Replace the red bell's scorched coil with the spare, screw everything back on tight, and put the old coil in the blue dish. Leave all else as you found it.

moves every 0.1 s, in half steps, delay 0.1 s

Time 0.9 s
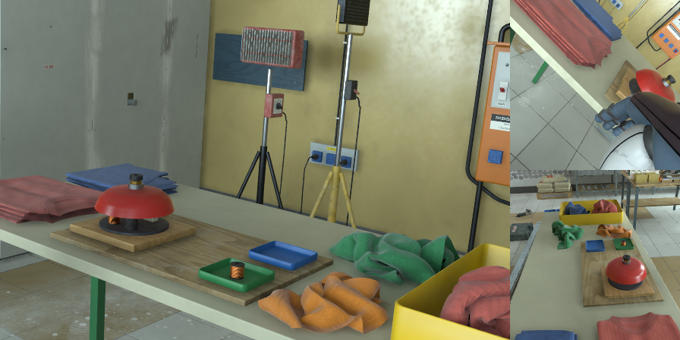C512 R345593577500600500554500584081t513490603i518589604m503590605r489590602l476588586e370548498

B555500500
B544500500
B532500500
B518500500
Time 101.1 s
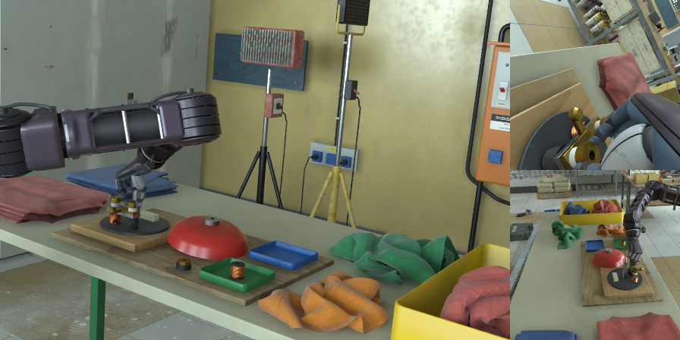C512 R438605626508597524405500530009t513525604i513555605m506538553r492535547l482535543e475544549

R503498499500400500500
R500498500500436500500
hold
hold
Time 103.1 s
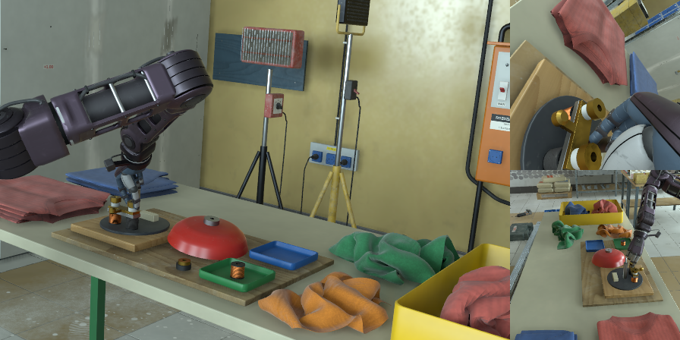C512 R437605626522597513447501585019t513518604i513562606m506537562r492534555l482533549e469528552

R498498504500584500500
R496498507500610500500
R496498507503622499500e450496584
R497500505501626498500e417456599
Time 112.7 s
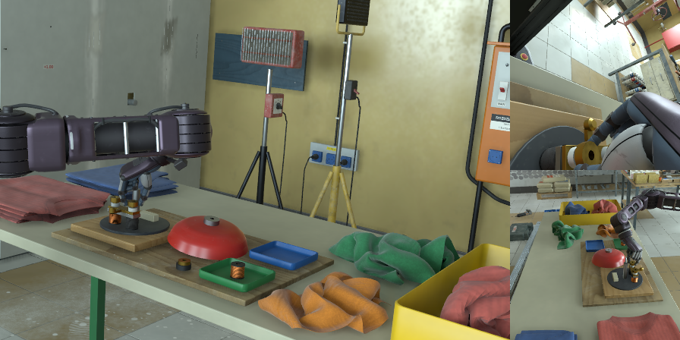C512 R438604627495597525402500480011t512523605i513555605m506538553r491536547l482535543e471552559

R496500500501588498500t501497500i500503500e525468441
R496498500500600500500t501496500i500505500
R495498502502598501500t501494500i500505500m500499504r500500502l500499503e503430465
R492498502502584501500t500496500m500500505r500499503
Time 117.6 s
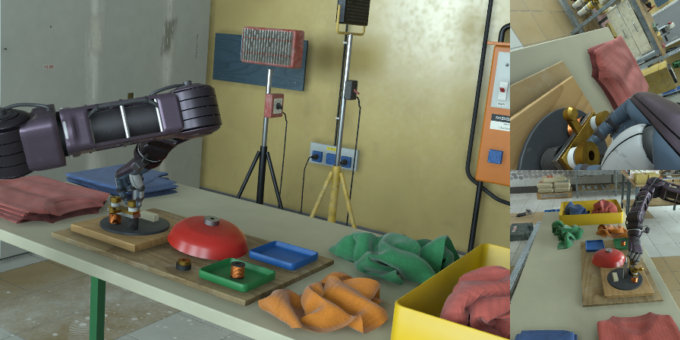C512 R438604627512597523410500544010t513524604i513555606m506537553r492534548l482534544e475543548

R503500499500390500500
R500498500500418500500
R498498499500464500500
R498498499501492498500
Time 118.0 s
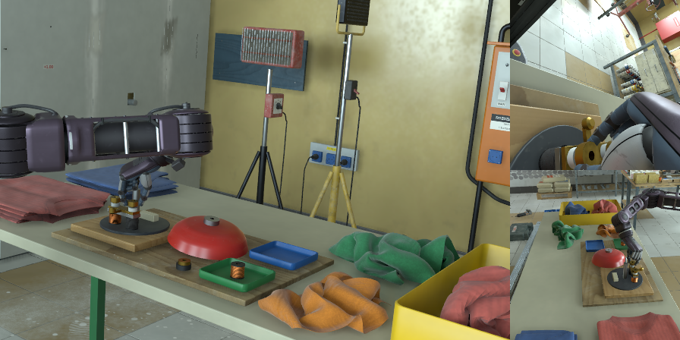C512 R438604627493597525402499478010t513524604i513555606m506537553r492534548l482534544e471552559

hold
Rt501512497i502486496r500501500l500501499
R498500499499506497500t500505499i500494499
R496500498499514497500t500499500i500501500r500499500l500500501
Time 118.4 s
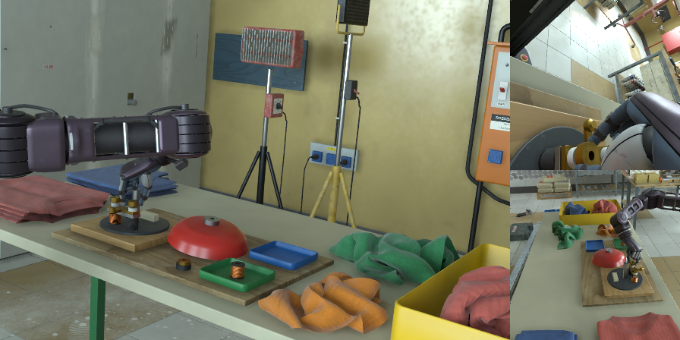C512 R438604627493597525403499475010t513524604i513555606m506537553r492534548l482534543e471553560

R496500498499550497500t500497500i500503500r500499500l500499501e518482462
R496500500501592498500t500496500i500505500
R494498499503604499500t500495500i500505500m500499503r500500503l501499502e522452439
R493496501503590499500t500497500i500504499m500500505l501498502
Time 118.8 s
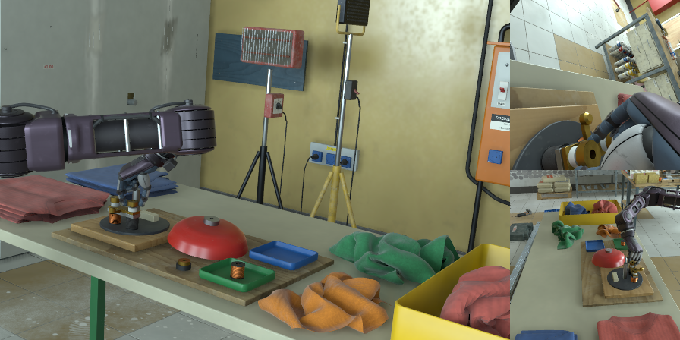C512 R438605626506597525402501520016t513520605i513560606m506537553r492534548l482534544e475546550

R494496503502578501500i500501500m500500505r500499503l501499504e490422485
R494498503502570501500m500500505r500501504
R494498499502562501500m500500504r500500503e470422513
R494498499499554502500m500500504r500501503l500500502e484464509
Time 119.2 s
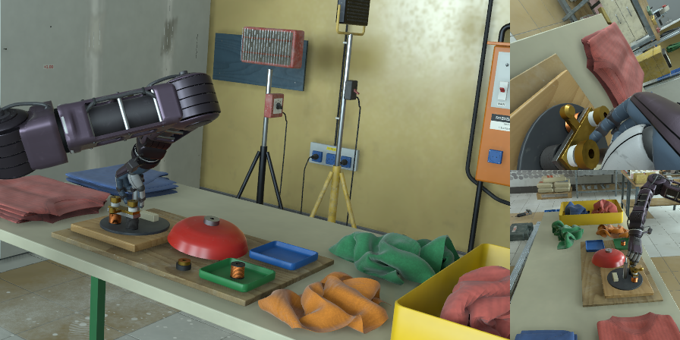C512 R438604627518596520423501563019t513518605i513562606m506537559r492533552l482532547e472534549

R496500500499550502500e501506503
R496500503502550501500r500500502e514540499
R498500504503570499500l500500501e513554509
R499498506501600498500
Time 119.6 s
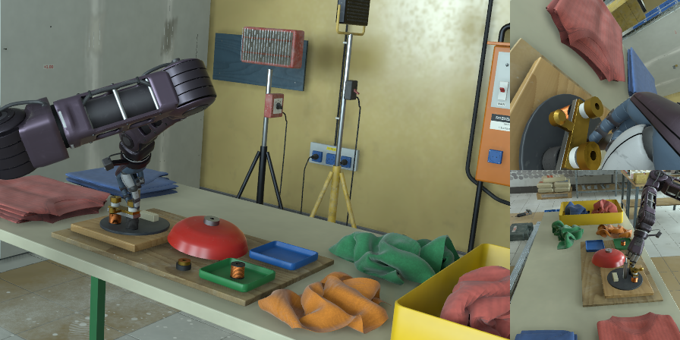C512 R438605626524597511455501590019t513518605i513562606m506537562r492534555l482532549e472535551

R496496507503620499500
R493496508503626499500e439474592
R497500505500626500500e402430602
R500500504499628497500e373412600
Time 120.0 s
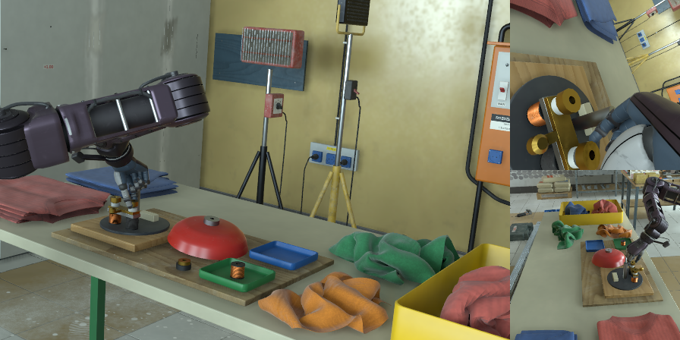C512 R437604627525597493526500597019t513518605i513562606m506537562r492534556l482532550e466536563

R504498502499628497500e365426586
R505496503501626498500e375456571
R502494501501594498500e415482545
R497496501501546498500
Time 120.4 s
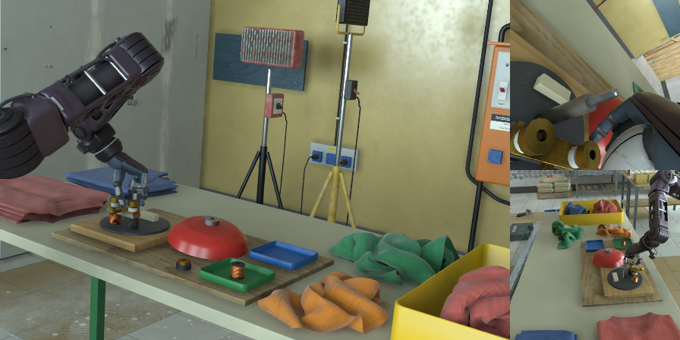C512 R438605627510596476592500540019t513518605i513562606m506537562r492534556l482532550e441522581

hold
hold
hold
Rt500501500i499497500
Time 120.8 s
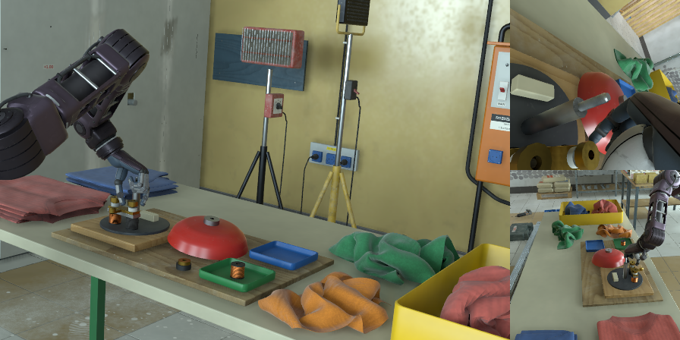C512 R438604627506597475598499520019t513518605i513562606m506537562r492534556l482532550e436522583

R498498499500498500500t500505500i500493500
R498498499499496502500i500493499
R498498499501494503500t500505500i500492499
R498500499500490500500t500505500i500498499
R497500501501484498500t500503499i500495499
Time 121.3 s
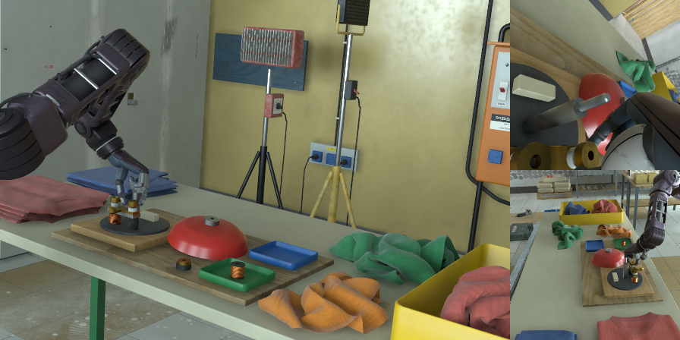C512 R438604627506597475597500523012t513522605i513556606m506537562r492534556l482532550e436521583

R496500500500474500500t501508497i502490497m500500498r500500498l500501499
R496498498500438500500t501513496i503484496m500500497l501500498
R496500495500402500500t501514496i503483495r500500497e567494452
R494498494500382500500t501515496i502485495m500500497l501500498e595508433
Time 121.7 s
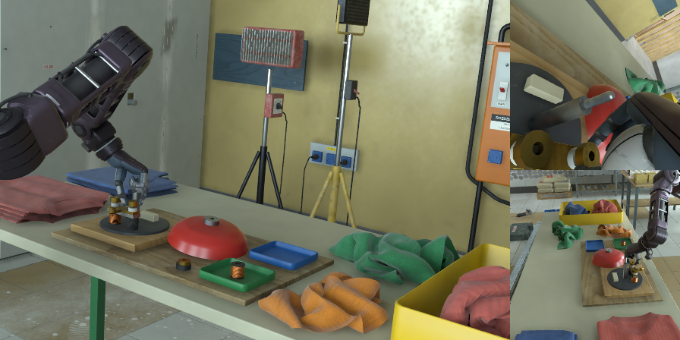C512 R438604627512597477589500545011t513522604i513555605m506537561r492534554l482533549e439519580

R494500494499378502500r499500498l500500498e617540418
R494500494500378500500m500500497r499500498l500500498e622564404
R497500494500380500500t500514496r500500498l500500498e606566400
R499498493500386500500
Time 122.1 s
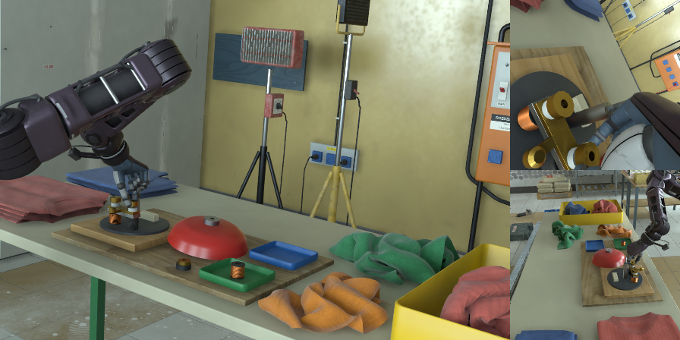C512 R438604627525597493524501597010t513523604i512555605m506537558r492534552l482533547e461526564

R499500493499390502500m500500498r500500498l500500498
R498500495499410502500
R499498497501434503500e491468491
R501498498500450500500m500500498r500501498l500501499e501494494
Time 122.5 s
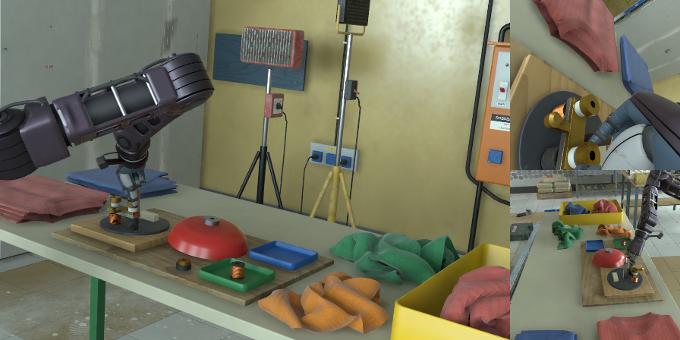C512 R438604626523597512450501587010t512524604i512556605m506537555r492534550l482533545e469528552

R502498501500454500500
R500500500500454500500
R501500498500444500500
R501500498501428498500
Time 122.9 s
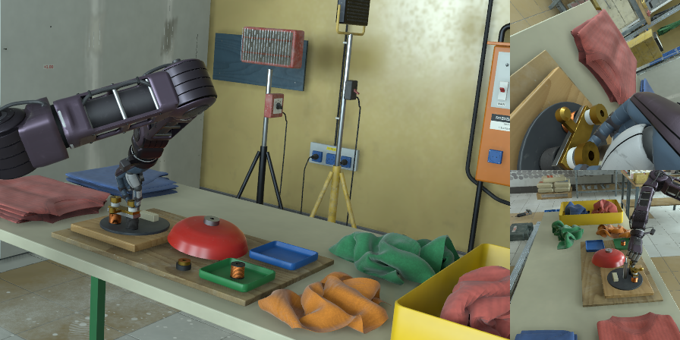C512 R438604627517597519424500565010t513523604i512555605m506537554r492534548l482534544e472533549

R502500496500412500500
R504500497500398500500e491560543
R503500499500388500500
R500498500502418501500
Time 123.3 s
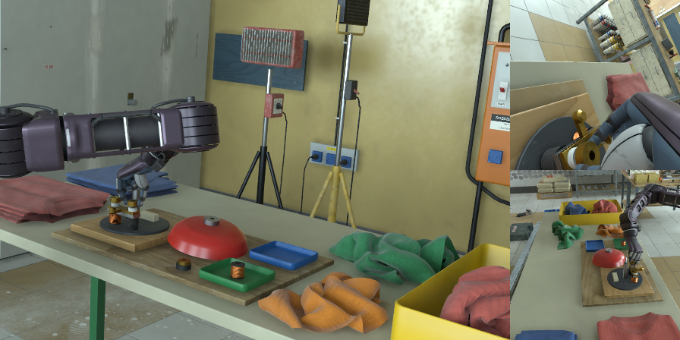C512 R438604626503597525401500511010t513524604i512556605m506537553r492534548l482534544e474549553

R498498499500464500500
hold
hold
R498498499501506498500t500511497i503486496m500501499r500501499
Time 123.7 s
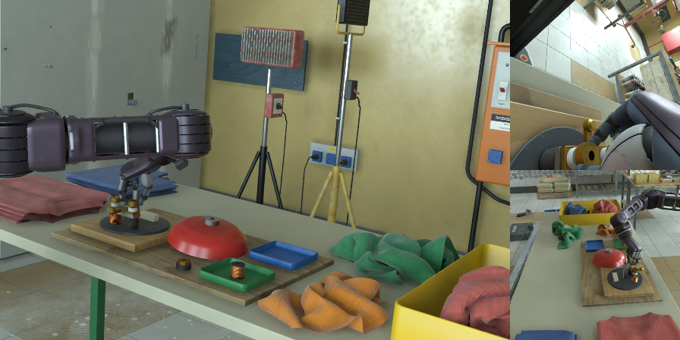C512 R438604626493597525403499475010t513524604i512555605m506537553r492534548l482534544e471553560

R498498499501520498500t500505499i501494499e508488486
R496500498501560498500t500499500i500501500m500499500r500499500
R494500499501596498500t500497500i499503500m500499501r500499500e525464441
R494498499500602500500t501495500i500504500
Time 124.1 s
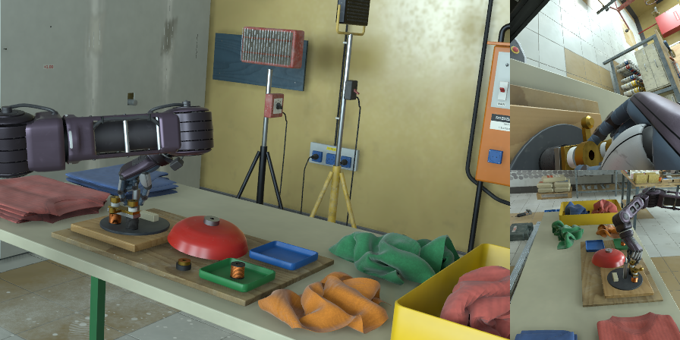C512 R438604627499597526400501494011t512523604i513556606m506538553r492535547l482534543e473550556

R495498502502590501500i500503500
R494498503502580501500e484416491
R495498502502570501500m500500501r500500501l500500501
R494496499500558500500m500500504e466420516
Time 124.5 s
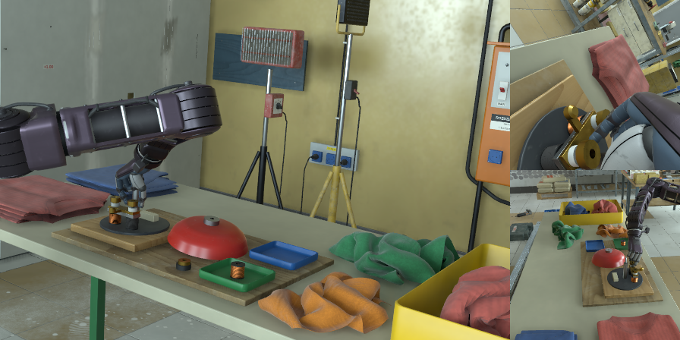C512 R438604627516596521417501556018t513519604i513560606m506537554r492534547l482534543e474538549

R494498499499552502500m500500505r500500504l500499504e486472509
R496500500499550502500m499499506l500500503e507518499
R498500504502552501500m499500505l500500502e517546498
R497498505501576498500r500501503l500500501e516562513
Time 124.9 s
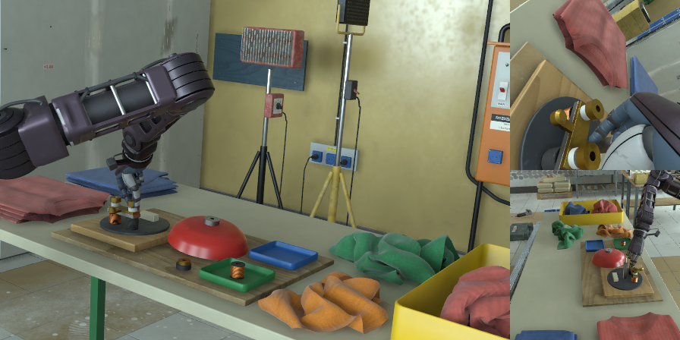C512 R437604626522597513445501583018t513518604i513561606m506537559r492534551l482533547e470530551

R499498506501604498500l500500501
R498498508503622499500r500500503e460504578
R496500507503624499500m500500501l501500503e425450596
R497498505501626498500r500499502e389418604
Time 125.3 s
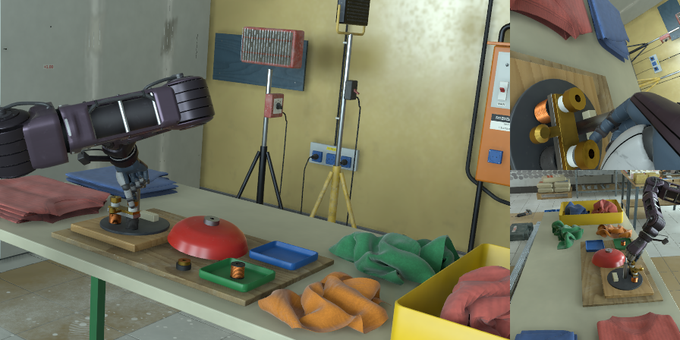C512 R438604627525597495519500598018t513518604i513561606m505537562r492535554l482533548e464534564

R501496503499628497500e374420595
R504496502499628497500e370440582
R504496502501622498500e384468567
R501496503501586498500e424488543
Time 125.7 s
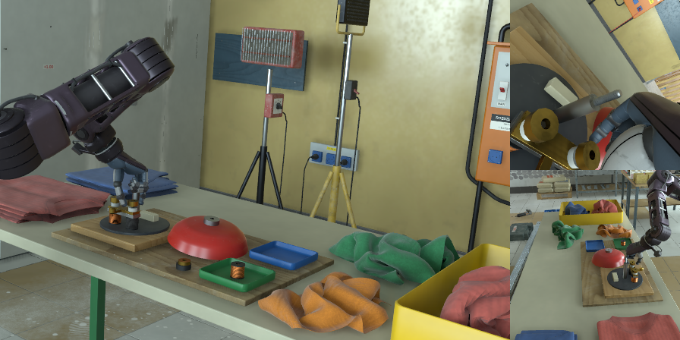C512 R438604627512597477588500547018t513518604i513561606m505536562r492534556l482533550e440522581

R497496501500540500500
hold
hold
R498500499500496500500t500503500i500495499
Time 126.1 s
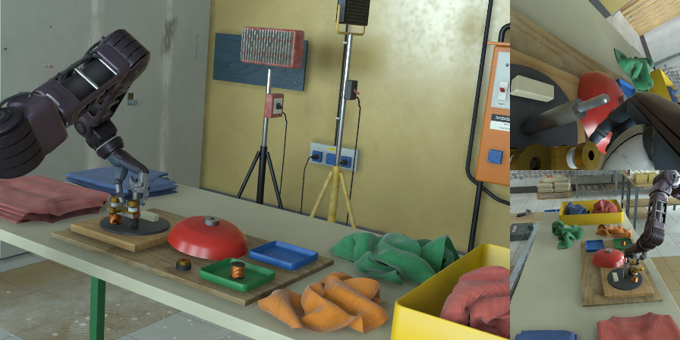C512 R438604627505597475598500520018t513518604i513561606m505536562r492534556l482533550e436522583

R497500501t500504500i500494499
R497500501500494500500i500494500
R498498499500490500500t500504500
R496498498500484500500i500501500
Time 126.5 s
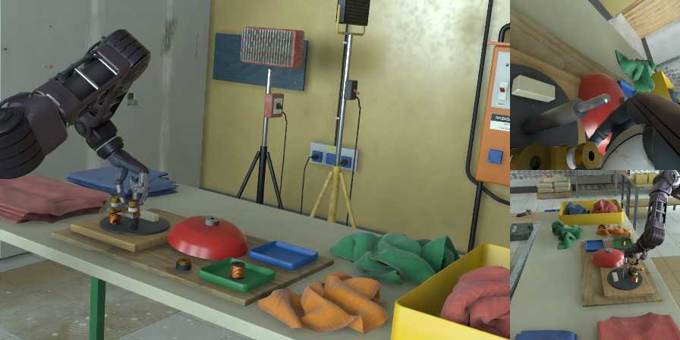C512 R438604627506597475597500522013t513521604i513557605m505536562r492534556l482533550e437522583

R496498498501472498500t500502500i501496499
R496500498500438500500t499507498i501490497m500500498r500500498l500500498
R496500495500402500500t500512496i502484495m500500497e562490452
R495500493500382500500t500514496r500500497e595510433
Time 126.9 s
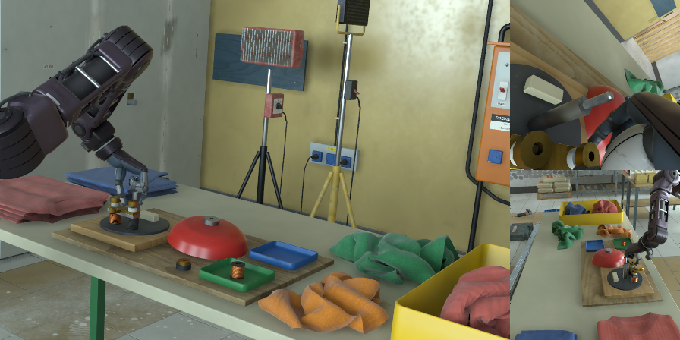C512 R438604627512597477589500545012t514522605i513556605m505536562r492534555l482533550e439519580

R495500493499376502500t499514496i502485496m500500497l500500498e621542415
R498498492499376502500r500500498e623562403
R499498493500378500500m500500497r500500498l501500498e603560401
R501500494501386498500r500500498l501500498e572542414
